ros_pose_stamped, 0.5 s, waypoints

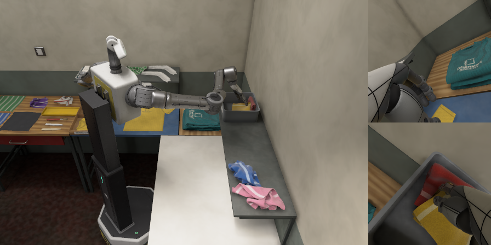R 752 -285 402, -28 23 -93, 72 -60 -36, 40, tips 30 105 101, 29 155 104, 5 166 109, -19 157 105. L 482 324 258, 25 -4 -97, -95 16 -25, 28, tips 15 -29 134, 25 -73 136, 6 -73 135, -11 -73 131. Base. Camera -578 -1371 1485, 51 61 -61, 77 -64 0
right_pose: {position: {x: 0.7522, y: -0.2855, z: 0.4016}, orientation: {x: -0.891, y: -0.417, z: 0.077, w: 0.165}}
right_gripper: {position: 0.0400}
right_thumb: {thumb_x: 0.0304, thumb_y: 0.1046, thumb_z: 0.1012}
right_index: {index_x: 0.0290, index_y: 0.1551, index_z: 0.1042}
right_middle: {middle_x: 0.0047, middle_y: 0.1665, middle_z: 0.1092}
right_ring: {ring_x: -0.0190, ring_y: 0.1568, ring_z: 0.1051}
left_pose: {position: {x: 0.4817, y: 0.3243, z: 0.2578}, orientation: {x: -0.641, y: 0.757, z: -0.097, w: 0.084}}
left_gripper: {position: 0.0281}
left_thumb: {thumb_x: 0.0149, thumb_y: -0.0285, thumb_z: 0.1342}
left_index: {index_x: 0.0249, index_y: -0.0726, index_z: 0.1356}
left_middle: {middle_x: 0.0065, middle_y: -0.0729, middle_z: 0.1352}
left_ring: {ring_x: -0.0115, ring_y: -0.0732, ring_z: 0.1312}
base: {forward: 0.0000, left: 0.0000, turn_left: 0.000}

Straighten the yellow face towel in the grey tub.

right_pose: {position: {x: 0.7593, y: -0.2920, z: 0.4062}, orientation: {x: -0.889, y: -0.416, z: 0.081, w: 0.173}}
right_gripper: {position: 0.0398}
right_thumb: {thumb_x: 0.0302, thumb_y: 0.1044, thumb_z: 0.1013}
right_middle: {middle_x: 0.0042, middle_y: 0.1662, middle_z: 0.1093}
right_ring: {ring_x: -0.0197, ring_y: 0.1559, ring_z: 0.1060}
left_pose: {position: {x: 0.4816, y: 0.3242, z: 0.2569}, orientation: {x: -0.641, y: 0.757, z: -0.097, w: 0.083}}
left_gripper: {position: 0.0282}
left_thumb: {thumb_x: 0.0153, thumb_y: -0.0285, thumb_z: 0.1342}
left_index: {index_x: 0.0246, index_y: -0.0733, index_z: 0.1354}
left_middle: {middle_x: 0.0065, middle_y: -0.0728, middle_z: 0.1352}
left_ring: {ring_x: -0.0115, ring_y: -0.0724, ring_z: 0.1314}
